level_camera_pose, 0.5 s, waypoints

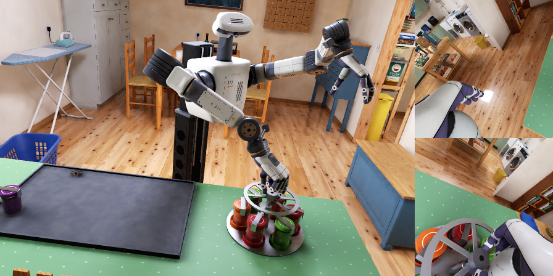R 252 541 809, -1 100 1, 86 1 -51, 15, tips 14 26 124, 15 68 125, 6 45 63, -10 43 56, -22 41 51. L 522 269 1040, 0 100 0, -75 0 66, 96, tips 15 12 123, 21 -106 124, 4 -106 125, -13 -107 122, -28 -104 102. Base. Camera 684, 4 42 91, 100 -9 0
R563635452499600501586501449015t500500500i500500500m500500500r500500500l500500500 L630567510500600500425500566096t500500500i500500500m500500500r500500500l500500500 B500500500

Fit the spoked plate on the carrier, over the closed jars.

R562644453500600500584499446001t502524492i504476492l501499501
